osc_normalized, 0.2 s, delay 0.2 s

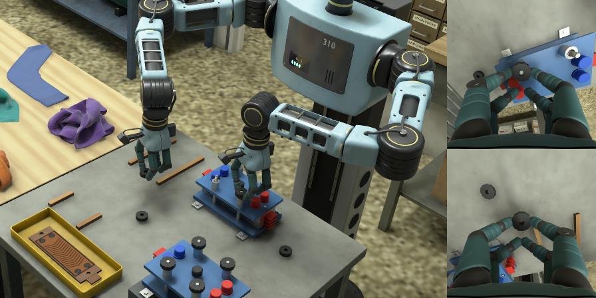R 511 -159 85, 1 0 -100, -32 -95 0, 22, tips 19 -19 130, 19 19 131, -19 6 127, -19 -6 127. L 413 68 111, 0 0 -100, -32 -95 0, 23, tips 19 20 131, 19 -20 131, -19 -11 129, -19 13 129. Base. Camera 1441 819 1125, -63 -52 -58, -68 73 9

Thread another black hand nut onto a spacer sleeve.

[-0.076, -0.043, 0.085, 0.006, -0.003, 0.594, 0.86, 0.000, -0.007, 0.003, 0.000, 0.019, 0.010, 0.000, 0.019, 0.005, 0.000, -0.019, 0.005, 0.050, 0.021, 0.001, -0.002, -0.001, -0.712, 0.86, 0.004, 0.007, 0.006, 0.000, 0.000, 0.000, 0.000, -0.001, 0.006, 0.000, 0.006, 0.005, 0.000, 0.000, 0.000]
